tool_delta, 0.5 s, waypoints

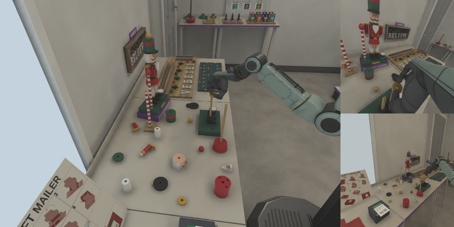R 191 572 888, -36 92 -12, -36 -2 93, 15, tips 23 32 129, 23 78 131, 8 54 76, -13 52 67. Base. Camera 739, -2 61 80, 100 3 0

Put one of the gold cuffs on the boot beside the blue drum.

R502497510499501498485t500506497i501493497m500500499r500499500 B500500500
